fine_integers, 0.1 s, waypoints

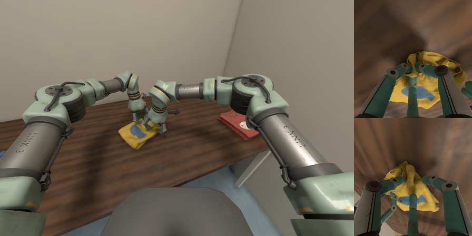R 556 112 856, 22 23 -95, -95 26 -16, 46, tips 0 -31 146, 26 16 147, -27 16 146. L 637 211 826, -6 -6 -100, 28 -96 4, 7, tips 0 13 145, 3 -4 147, -14 -9 142. Base. Head 0 40. Camera 112 1 1292, 76 0 -65, 0 -100 0
55599,11187,85638,-17325,22177,677,4581,0,-3127,14631,2640,1556,14663,-2655,1562,14636,63744,21076,82640,30625,4343,-1039,688,0,1267,14531,290,-351,14663,-1428,-940,14206,0,0,0,5,6994

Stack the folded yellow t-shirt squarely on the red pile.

56362,11424,85194,-18092,21597,828,4631,0,-3088,14639,2667,1585,14672,-2733,1504,14648,63772,21117,82580,30623,4357,-1038,2987,0,-1654,12564,-3264,1891,10686,1254,720,12114,-4,16,0,3,6993
